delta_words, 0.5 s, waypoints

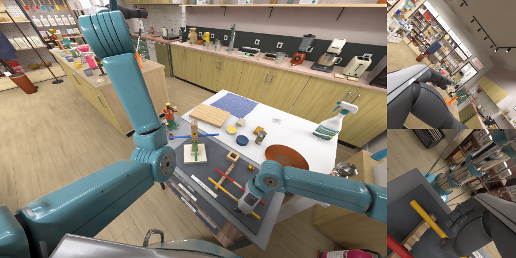R 209 600 185, 10 92 38, -62 36 -70, 20, tips 15 30 124, 24 64 125, 6 64 125. L -196 16 496, 27 -5 96, 96 0 -27, 96, tips 15 12 123, 21 -106 124, 4 -106 125. Base. Camera 672, 0 69 72, 100 0 0

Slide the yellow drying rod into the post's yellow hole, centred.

R left 5 down 25 away 3 tipaway 0 open 1t500501500i500500500m500500500 L right 0 B500500500
